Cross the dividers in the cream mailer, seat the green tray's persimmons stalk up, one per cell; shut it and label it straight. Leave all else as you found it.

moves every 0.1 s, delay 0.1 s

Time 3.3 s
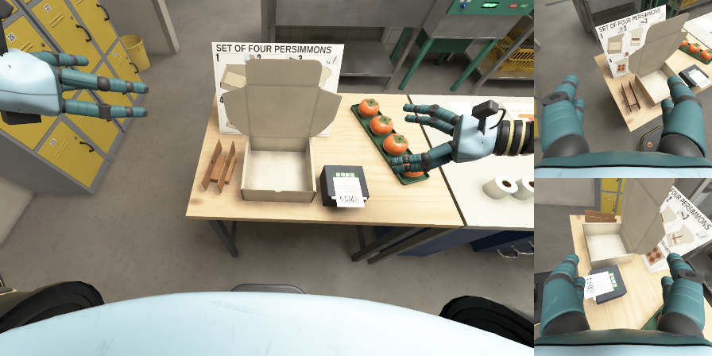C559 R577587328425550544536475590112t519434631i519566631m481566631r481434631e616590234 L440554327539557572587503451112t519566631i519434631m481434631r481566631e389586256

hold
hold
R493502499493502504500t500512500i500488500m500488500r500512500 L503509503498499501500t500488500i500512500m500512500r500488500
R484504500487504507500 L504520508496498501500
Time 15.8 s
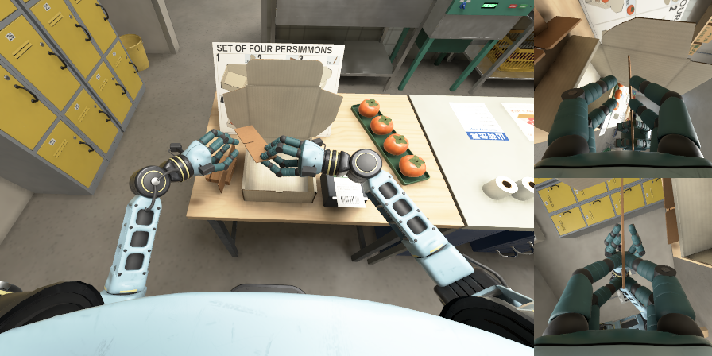C559 R504606332404512524504595470000t519494630i519507631m481507630r481494630e594607252 L478615344565534568519406528016t519516631i519484631m481484631r481516631e432615233

R506498499505501486500 L494510494502510522500
R508497498507501480500 L494510494501509522500
R508497497507501478500 L494509494501509522500
R508497498508501477500 L495510494501510522500
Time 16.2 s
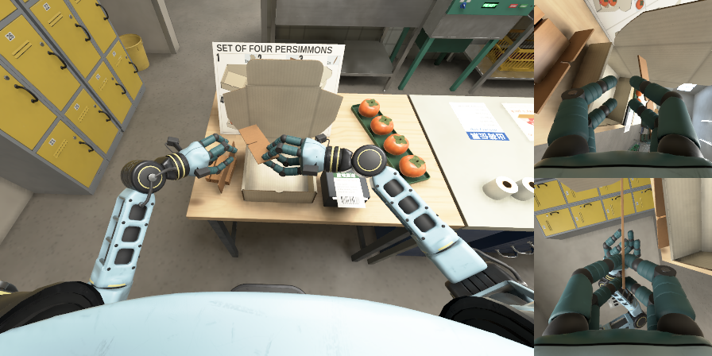C559 R506606332407525526518595475000t519494630i519507631m481507630r481494630e598604254 L476618343562546563541412524016t519516631i519484631m481484631r481516631e426614236

R508497498508502477500 L495510494502510522500e485496513
R509497498508502477500 L495510494502510522500
R509497498508501477500 L495510494502510522500
R508497498508501477500 L495510494501510522500
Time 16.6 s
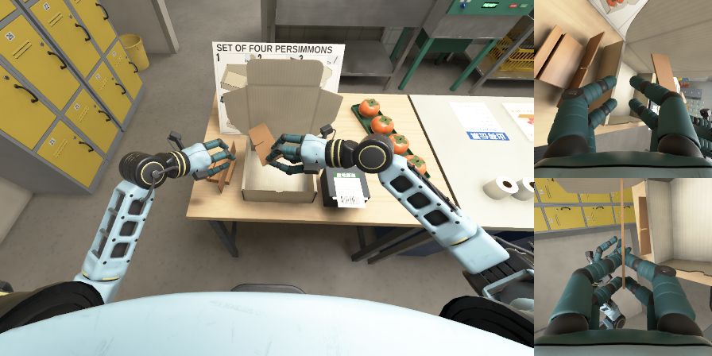C559 R509606331416545531542589483000t519494630i519507631m481507630r481494630e604598258 L474622341556560557564425516016t519516631i519484631m481484631r481516631e421612239

R508498498507501477500 L495510494501510522500
R508498498507502477500 L494510494501510522500
R508497498507502477500 L495510494502510522500
R508497498508501477500 L495510494502510522500
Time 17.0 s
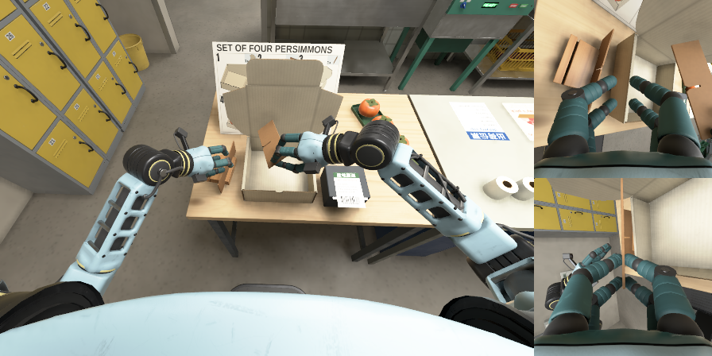C559 R512606331433564537566575490000t519494630i519507631m481507630r481494630e605594264 L472626339544573552584446506016t519516631i519484631m481484631r481516631e415610245

R507497497508501477500 L496510494502509522500e494495513
R507498498508501476500e489496519 L495510494501509522500e496496513
R507498498508502476500e484501518 L496511494501509522500
R508498498508502477500e479506515 L495511494501510522500
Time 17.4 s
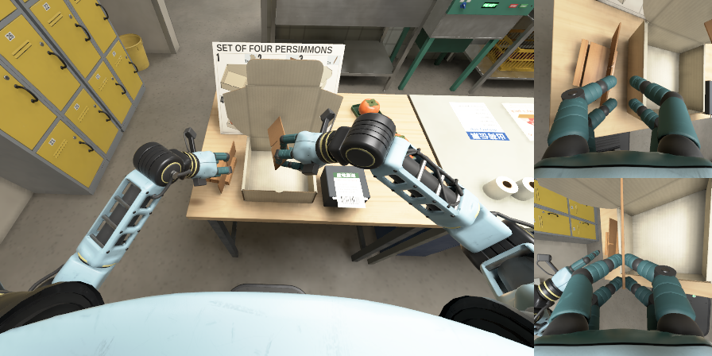C559 R515606331450574544581558494000t519494630i519507631m481507630r481494630e604593269 L470629337531581550594466497016t519516631i519484631m481484631r481516631e413609248

R507498497508502477500e477508514 L496511494502510522500
R507498497507501477500e479504516 L496510493502510522500
R507498497507501477500 L496510494502509521500
R507498497507502477500 L497507495501507515500
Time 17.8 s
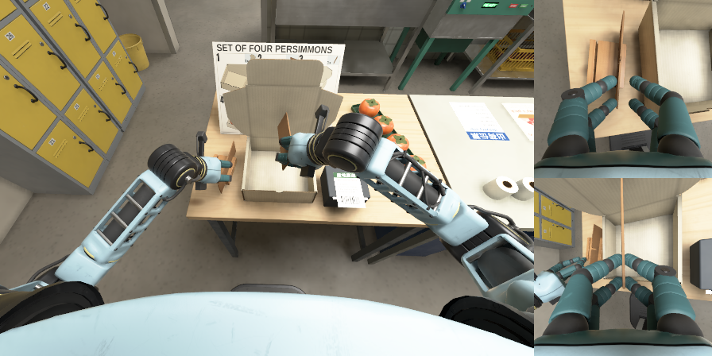C559 R518605331471581551593536497000t519494630i519507631m481507630r481494630e597594273 L469633335516585549598490485016t519516631i519484631m481484631r481516631e412607252

R507498497508502477500
R507499498508502476500 L499501498500501503500
R507499498507501478500
R505499498505501484500t500513494i500477486
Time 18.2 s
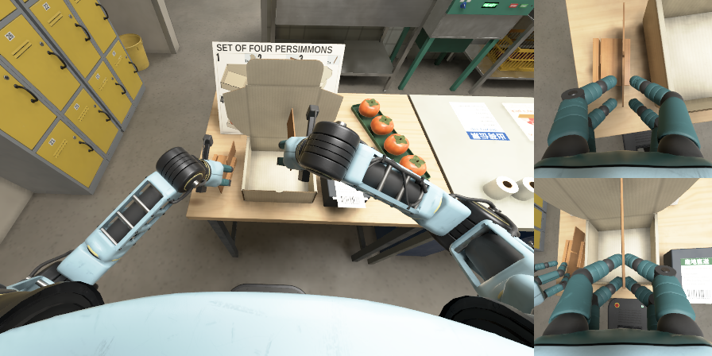C559 R521605330495580560600508497000t519494630i519507631m481507630r481494630e591592281 L468635335509586549598500481016t519516631i519484631m481484631r481516631e412606254

hold
L501499499
R501499499
hold
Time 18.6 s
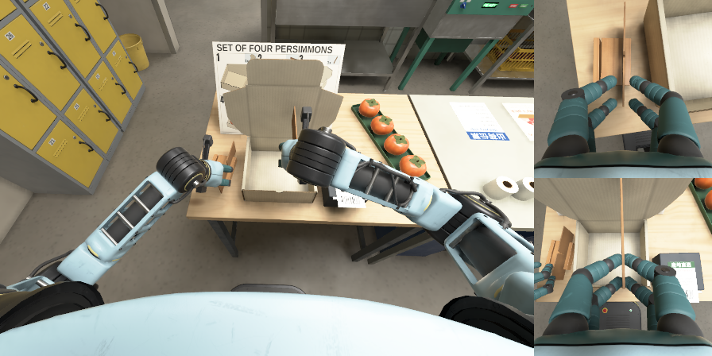C559 R522605330502579561600500496000t519494630i519507630m481507630r481494630e590591282 L468635335509587549598500481016t519516631i519484631m481484631r481516631e412606254

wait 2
L502509504e499498505
L503517509e499497508
L503521511e499496510
L503519510e499497508
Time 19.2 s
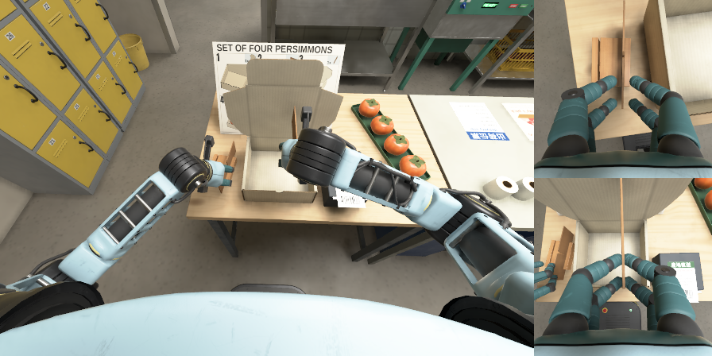C559 R522605330502579561600500496000t519494630i519507630m481507630r481494630e590591282 L468638337509587549598500481016t519516631i519484631m481484631r481516631e411606256

L502516509e500498507
L502514507e500498506
L501509504
L501504502
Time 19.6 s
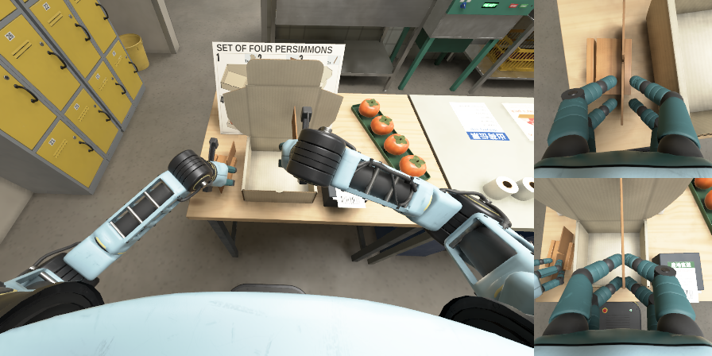C559 R522605330502579561600500496000t519494630i519507630m481507630r481494630e590591282 L469643339509587549598500481016t519516631i519484631m481484631r481516631e411605257

hold
Lt500496500i500504500m500505500r500495500
hold
Lt500496500i500504500m500505500
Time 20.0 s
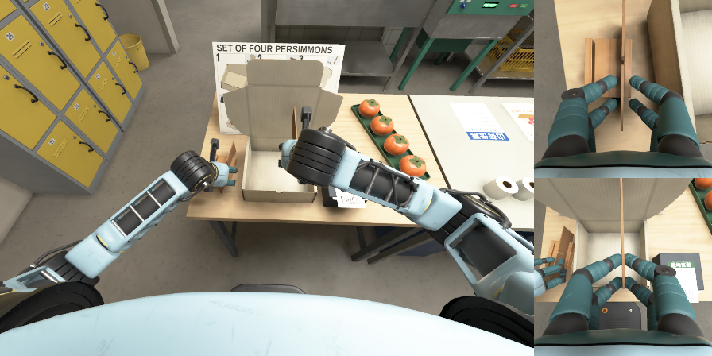C559 R522605330502579561600500496000t519494630i519507630m481507630r481494630e590591282 L469644340509587549598500481014t519515631i519485631m481484631r481516631e411605258

Lt500496500i500505500m500505500r500495500
Lt500496500m500505500r500495500
Lt500496500i500504500m500505500
Lt500496500i500505500m500505500r500495500
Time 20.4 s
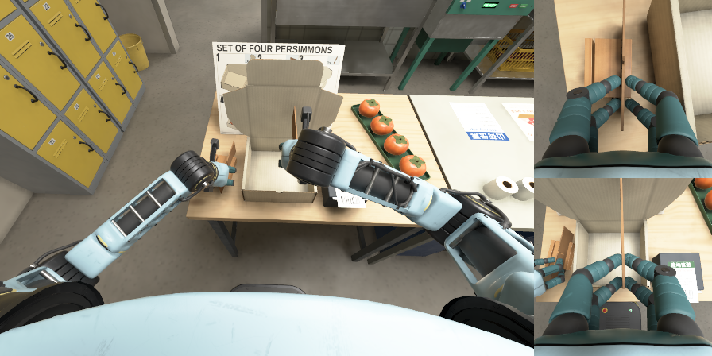C559 R522605330502579561600500496000t519494630i519507630m481507630r481494630e590591282 L469644340509587549598500481004t519510631i519490631m481491631r481510631e411605258

Lt500498500m500501499r500499500
Lt500498499i500505498m500507497r500495498
L500500499t500492496i500513493m500516492r500486493
Lt500486492i500521487m500523487r500478487
Lt500485492i500521487m500524486r500477486
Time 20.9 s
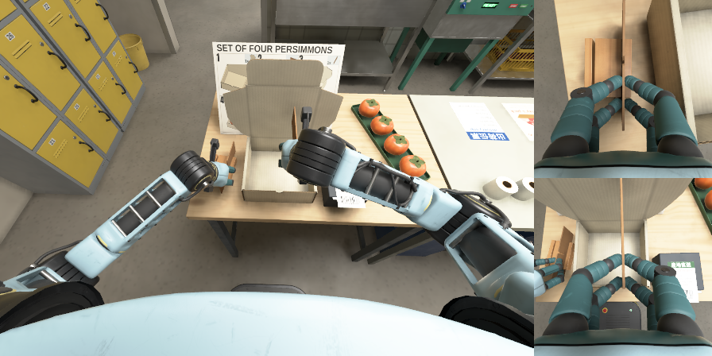C559 R522605330502579561600500496000t519494630i519507630m481507630r481494630e590591282 L469644340509587549598500481000t519508631i519493631m481493631r481507631e411605258

L500498499
L501489499t500487493m500523487r500478487
L501477499
L501465499
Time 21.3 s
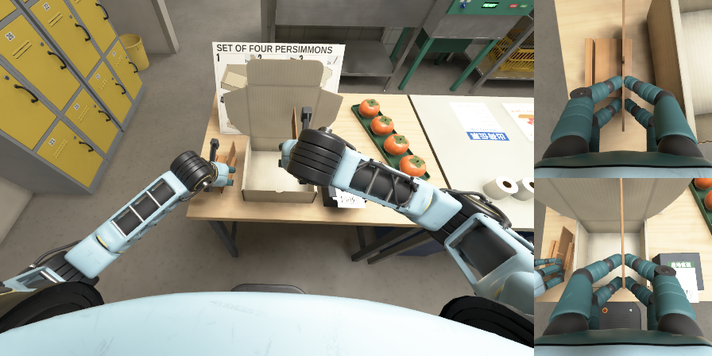C559 R522605330502579561600500496000t519494630i519507630m481507630r481494630e590591282 L469643340509586549598500481000t519507630i519494630m481494631r481507630e411605259

L501457499500501500500e491488519
L503456499500506500500e489485521
L506459498500512500500
L508470498500517500500
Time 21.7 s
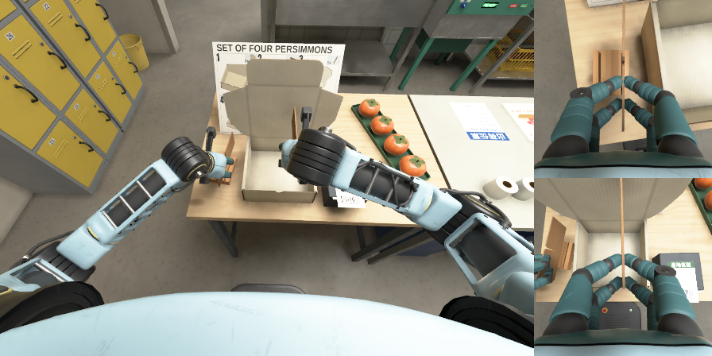C559 R522605330502579561600500496000t519494630i519507630m481507630r481494630e590591282 L469631340510586549598500480000t519507630i519494630m481494631r481507631e409602263

L510481497500521500500
L511491497500522500500
L512496497500523500500
L511499498500523500500
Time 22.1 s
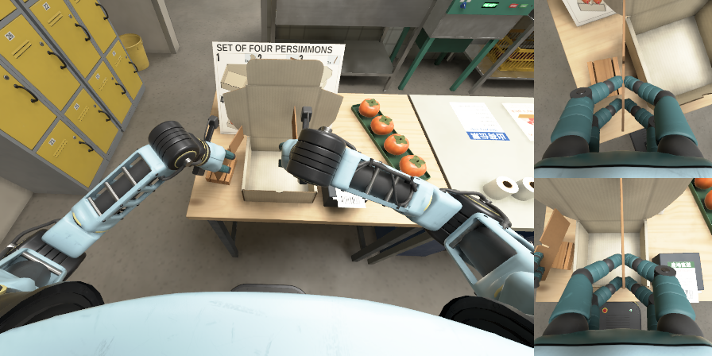C559 R522605330502579561600500496000t519494630i519507630m481507630r481494630e590591282 L473624339521587546590501457000t519507630i519494630m481494631r481507631e405597267

L512499498500524500500
L513500498500524500500
L514500499500524500500
L515500500500523499500
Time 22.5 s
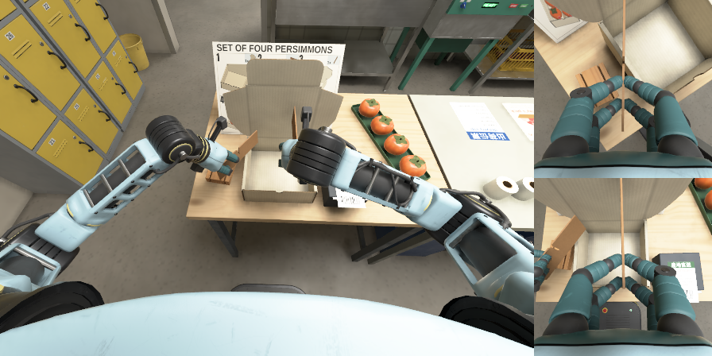C559 R522605330502579561600500496000t519494630i519507630m481507630r481494630e590591282 L477624339531587539578501437000t519507630i519494630m481494631r481507630e404596268

L516500502500523499500e508499512
L519500504500523499500
L522500506500524500500
L525500508500524500500
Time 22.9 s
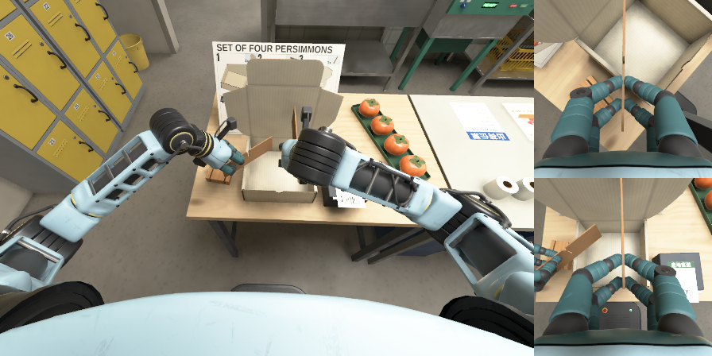C559 R522605330502579561600500496000t519494630i519507630m481507630r481494630e590591282 L483624340541587528556500417000t519507630i519494630m481494631r481507630e407595274

R500500499 L526500510500524500500
R495502499 L526500511500523500500
R489505499 L526500511500523500500
R484507499 L527500510501523500500
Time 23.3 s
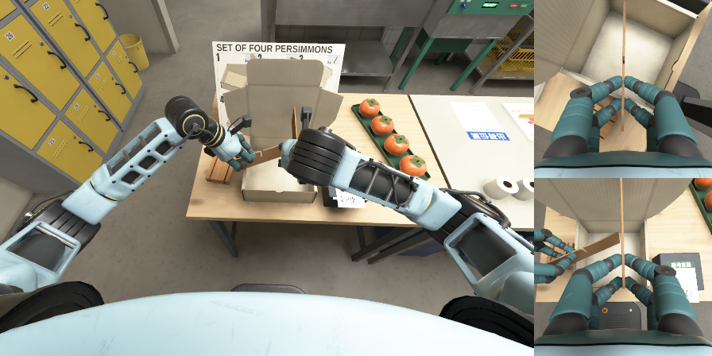C559 R521605330502579561600500496000t519494630i519507630m481507630r481494630e589591282 L490624342546587517535500406000t519507630i519494630m481494631r481507630e412594280

R483507499e486501505 L527499511501523499500
R482507499e486500506 L526499510501522499500
R484506499 L524499510500521500500
R488505499 L517500506500514500500
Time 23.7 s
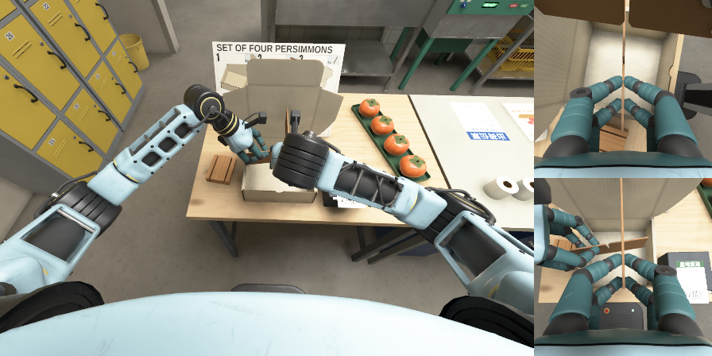C559 R515608330502579561600500496000t519494630i519507630m481507630r481494630e584592284 L500625346550587503506500400000t519507630i519494630m481494631r481507630e424591289

hold
hold
L500499499501501500500
L500499499
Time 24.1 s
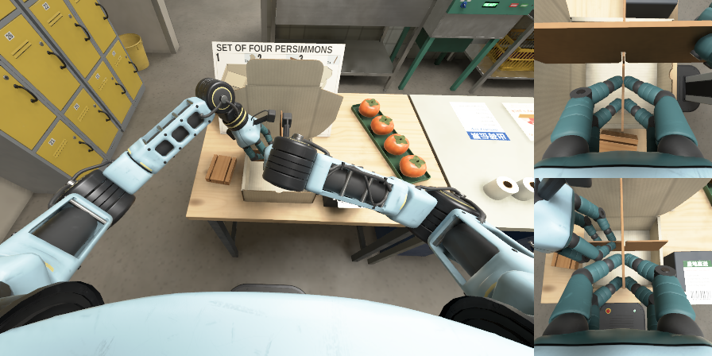C559 R513609330502579561600500496000t519494630i519507630m481507630r481494630e582592284 L503625347550587498497500400000t519507630i519494630m481494631r481507630e426590291

hold
hold
hold
R501504498501501497500
R502508498501501494500
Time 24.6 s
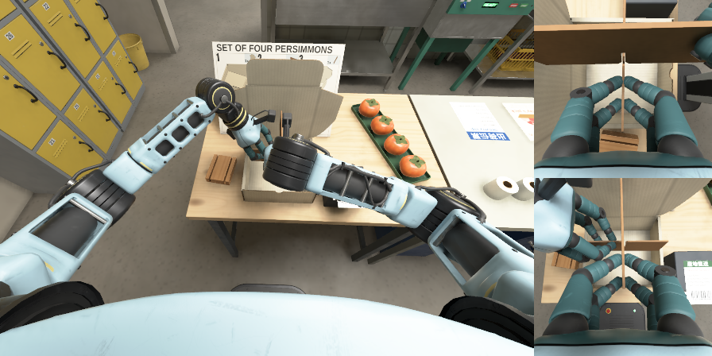C559 R513609330502579561600501496000t519494630i519507630m481507630r481494630e582592284 L503625348550587498496500400000t519507630i519494630m481494631r481507630e426589291

R502511498501501494500
R501512498500501496500e496507495
R500512498e496510492
R500513498e497512489
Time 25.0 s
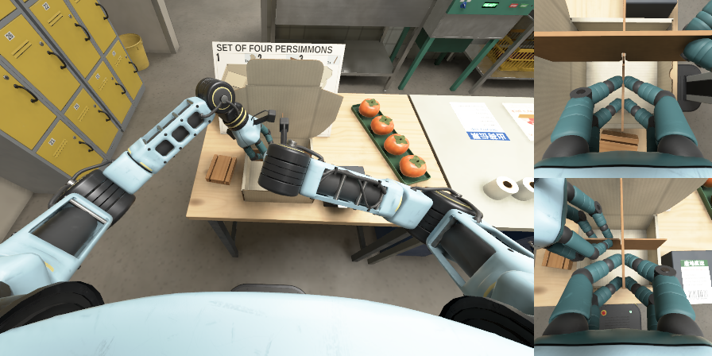C559 R514612330507578562600495495000t519494630i519507630m481507630r481494630e581593284 L503625348550587499496500400000t519507630i519494630m481494631r481507630e426589291

R500516499e498514486
R500520499e498517482
R501523498e497518479
R501523498e497518479
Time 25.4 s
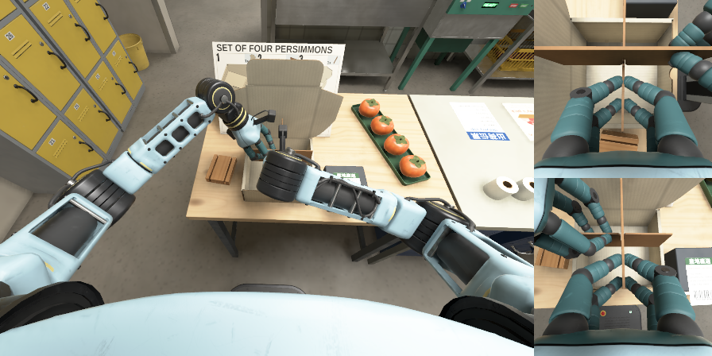C559 R514617330508578561600494495000t519494630i519507630m481507630r481494630e580598280 L503625348550587499496500400000t519507630i519494630m481494631r481507630e426590291

R501520498e497515481
R500517498e498512485
R500510498e498507490
hold
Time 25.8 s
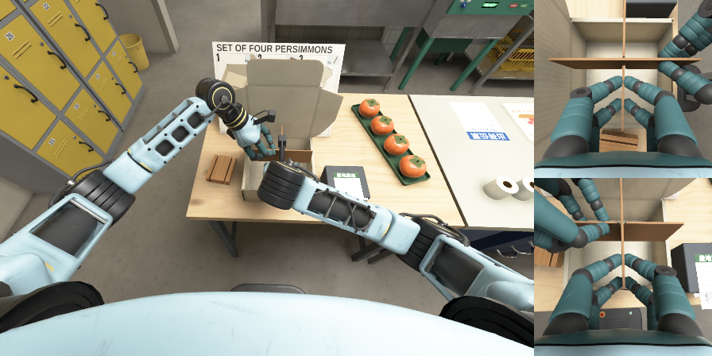C559 R514624330508579561600494495000t519494630i519507630m481507630r481494630e579603274 L503625348550587498496500400000t519507630i519494630m481494631r481507630e426589291

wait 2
Rt500510496i500482491m500483491r500516492
R500500499t500503498i500494497m500494497r500505497
Rt500499500i500501500m500501500r500499500
Rt500497500i500503500m500503500r500497500
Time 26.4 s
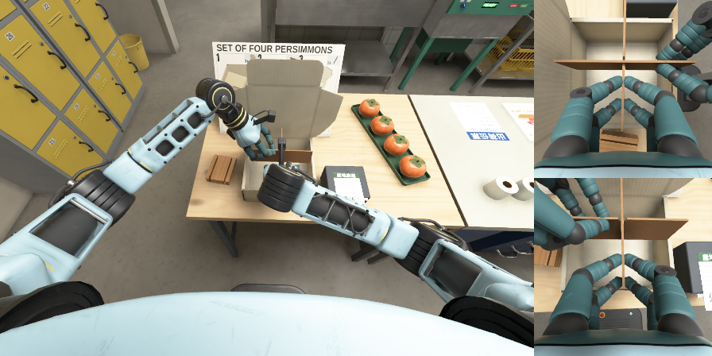C559 R514626329508578562600494495000t519493631i519507631m481507630r481493630e579604272 L503625348550587498496500400000t519507630i519494630m481494631r481507630e426590291

Rt500495500i500505500m500505500r500496500 Lt500488494r500477486
Rt500489500i500511500m500511500r500489500
Ri500509500m500509500
Rr500493500
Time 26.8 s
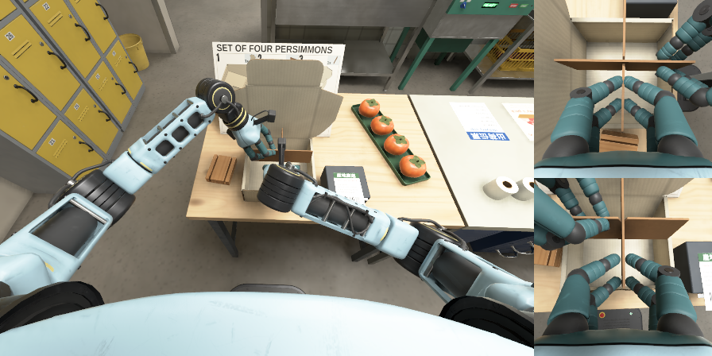C559 R514626329508578562600494495009t519487631i519513631m481513631r481488631e579604272 L503625348550587499496500400000t519507630i519494630m481494631r481507630e426589291

Rt500498500
hold
R500498498
R499489491e494506494
R498479483e487511487
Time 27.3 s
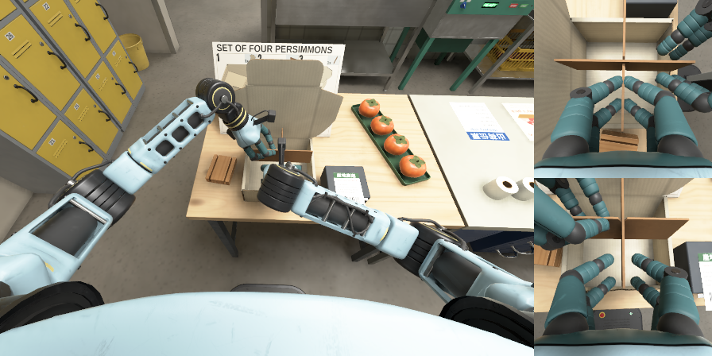C559 R514625329508578562600494495022t519481631i519519631m481519631r481481631e579604272 L503625348550587499496500400000t519507630i519494630m481494631r481507630e426590291

R498471476e481515482
R502470475500499499500t500493500i500507500m500507500r500493500e481515481 L500501498
R516477484498494497500t500481500i500519500m500519500r500481500e500509484 L499510499501499501500
R532488495496488495500t500478500i500523500m500523500r500477500e523500488 L499521500
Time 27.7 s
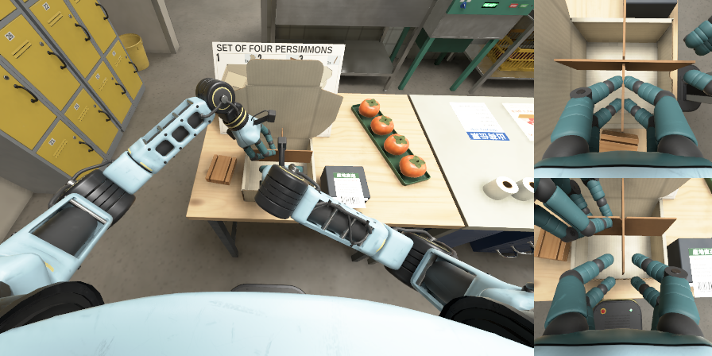C559 R513618323507578562600495495024t519479631i519520631m481520631r481480631e575608267 L503625348550587498496500400000t519507630i519494630m481494631r481507630e426590291

R547498506494483494500m500518500r500482500e545492490 L499529500502499502500
R554504512493480493500t500492500e555486489 L499532498
R557506514492479493500e557481487 L499531496
R557507514492479493500e555477486 L499528494
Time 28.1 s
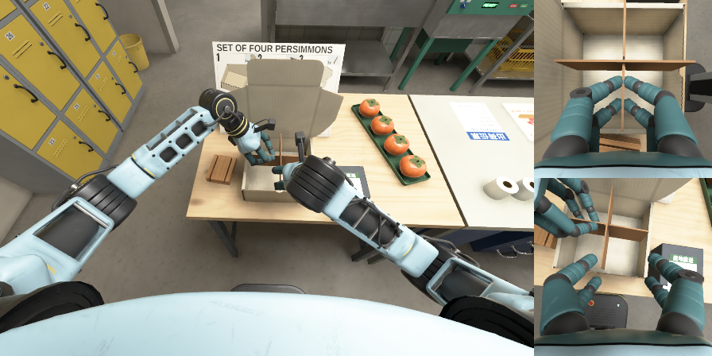C559 R525616324502582558599489512067t519458631i519541631m481541631r481459631e585607263 L503633348548588500497502400000t519507630i519494630m481494631r481507630e427592290

R556507514492479493500e552474486 L499524493
R557507514492480493500 L499521494
R557507515492479493500 L499517496
R557507515492479493500 L500514497t500491496i500516492m500518491r500482491
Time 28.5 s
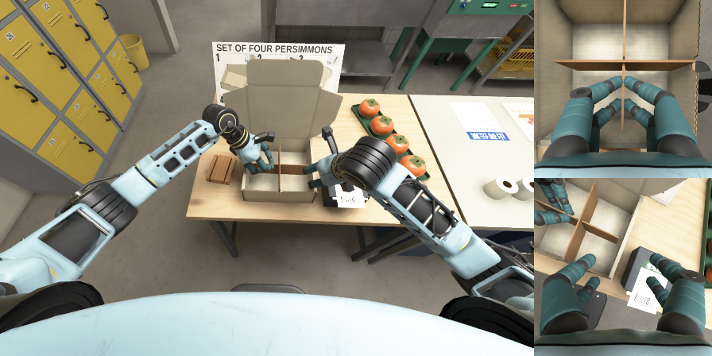C559 R544619328495587549592484537069t519457631i519543631m481543631r481457631e603599259 L502641346548588500497502400000t519507630i519494630m481494631r481507630e426594287

R556508515493479494500 L500509498t500497498i500506497m500506497r500494497
R556508515493480494500 Lt500501500i500499500m500499500r500501500
R556508515493480493500 L499501499t500503500i500497500m500497500r500503500
R556507515492479493500 Lt500505500i500495500m500495500r500505500
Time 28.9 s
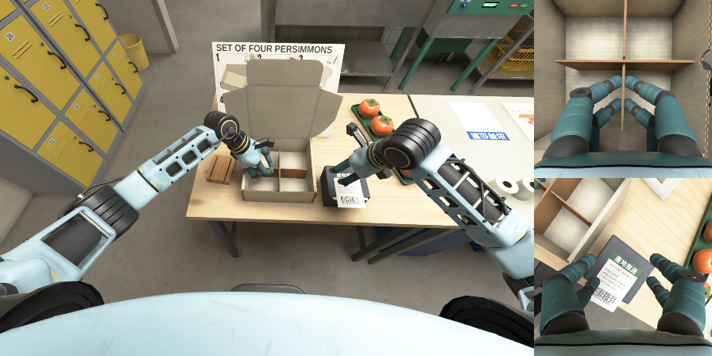C559 R562622333491591540579482559070t519457631i519543631m481543631r481457631e614589254 L502645346548588500497502400000t519508630i519493631m481492631r481508631e427595286

R556507515492479493500 Lt500508501i500492500m500491500r500508500
R556507515492479493500 L499497499t500505501m500493500r500506500
R555507515493479493500 L498486499i500496500
R555507515493479493500 L496472499e496496503
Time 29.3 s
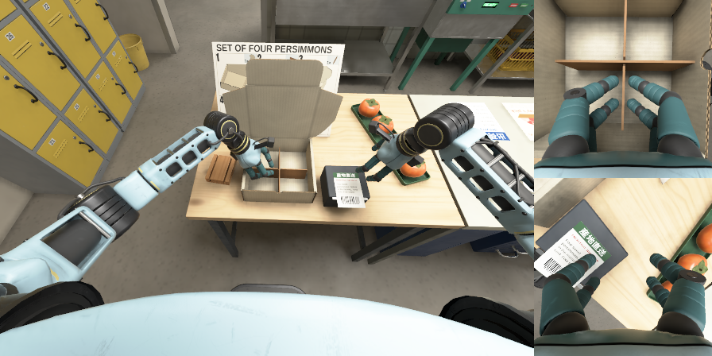C559 R580624338490595529561483577070t519457631i519543631m481543631r481457631e619582254 L502645346548588501497502400013t519515631i519486631m481485631r481515631e427595286

R555508514492479493500 L494461499500499500500
R555508514492479492500 L491457499t500504500i500496500m500496500r500504500
R555508514492479492500 L480457499500495498500
R553507514493479492500 L468459500500490496500t500504500
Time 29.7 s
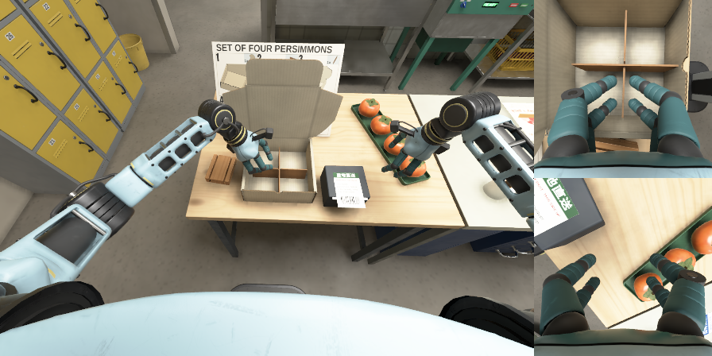C559 R601627344492598517537487592070t519457631i519543631m481543631r481457631e619579260 L500633346548588502499503400018t519517631i519483631m481482631r481517631e422592287

R548506513494481493500 L453460500500484495500
R541505511495484494500 L443461500500481494500r500501500
R533504508496487494500 L437461499500479493500e454491471
R526503506496489495500 L436462499500478492500
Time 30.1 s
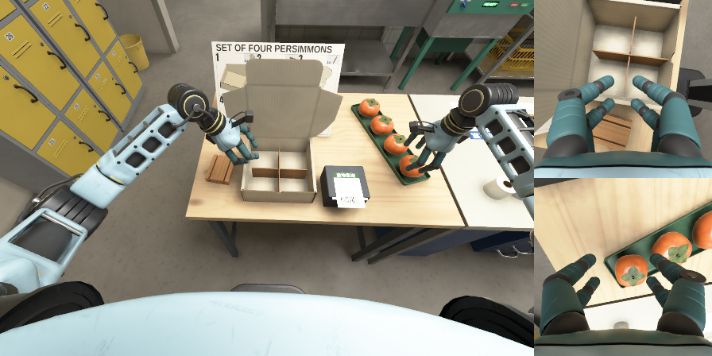C559 R616630348495599509518492598070t519457631i519543631m481543631r481457631e617577266 L488621346551585509513503401023t519520631i519481631m481480631r481520631e412590283

R522503505497491495500 L438463499500478493500
R520502505497492496500 L443466499501480494500
R513502504 L454472500500484495500
R507501502 L465480500500488496500
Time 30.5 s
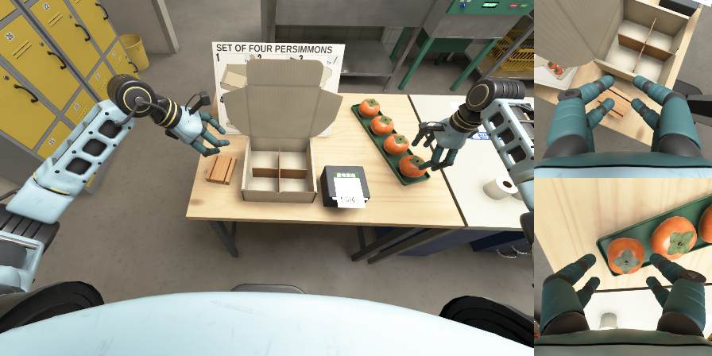C559 R625631350499600503505497600070t519457631i519543631m481543631r481457631e614575273 L467608347554580525539502408023t519520631i519481631m481480631r481520631e396585270

L479488500
hold
R500499499
hold
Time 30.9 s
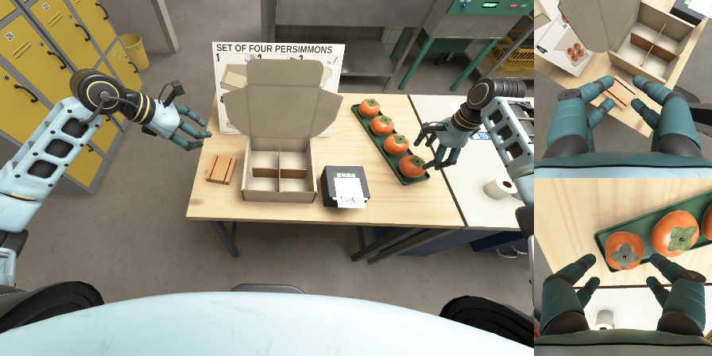C559 R626632351499600503504497600070t519457631i519543631m481543631r481457631e613575273 L460604347554579529546500411023t519520631i519481631m481480631r481520631e393583268

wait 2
R500499498
R501499497 B500500502
R502499495 B501499504
R504499493500501500500 B501499505
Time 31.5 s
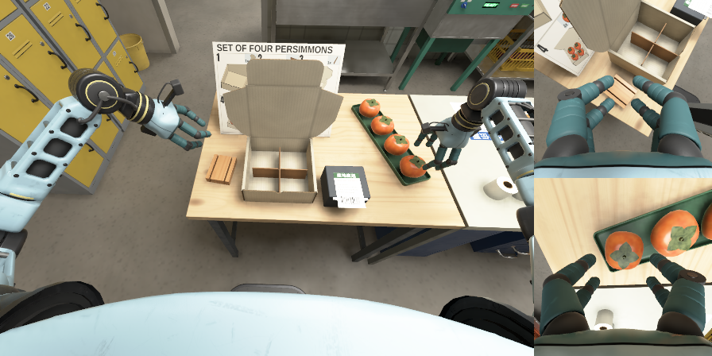C559 R627631350500600503504497600070t519457631i519543631m481543631r481457631e614575273 L460604347554579529546500411023t519520631i519481631m481480631r481520631e393583268

R506500490500502500500 B501499507
R508500487 B501499509
R509499485500503500500 B502498511
R510499483500503500500 B502498512
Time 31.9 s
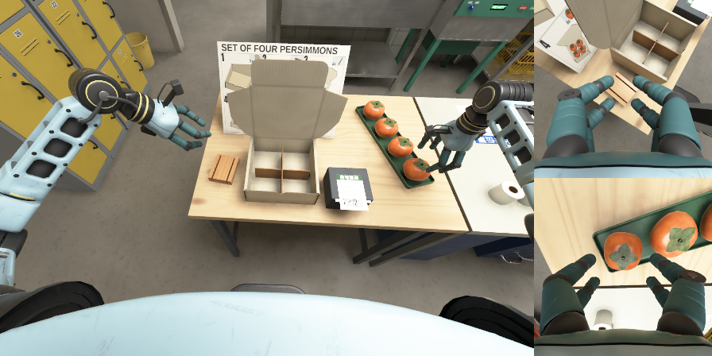C559 R629631348500600503506497600070t519457631i519543631m481543631r481457631e615575270 L460604347554579529546500411023t519520631i519481631m481480631r481520631e393583268

R512499481500504500500 B502498514
R513500478500504500500 B503498515
R514499476500504500500 B503497517
R515499474500504500500 B503497518
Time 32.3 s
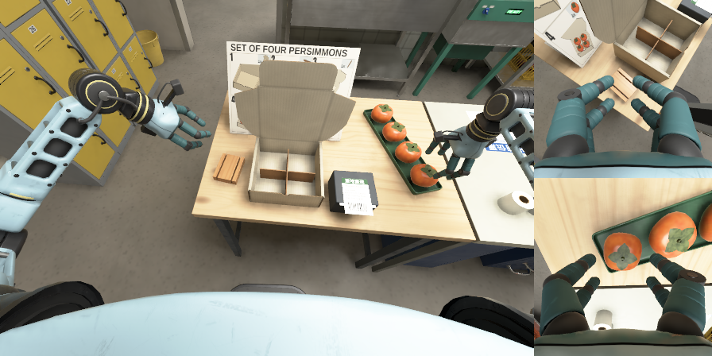C559 R633631342500600504510496599070t519457631i519543631m481543631r481457631e619575264 L460604347554579529546500411023t519520631i519481631m481480631r481520631e393583268

R516499473500505500500 B503497519
R517499470500505500500 B503497520
R517499468500506500500 B503497522
R517499466500506500500 B504497523
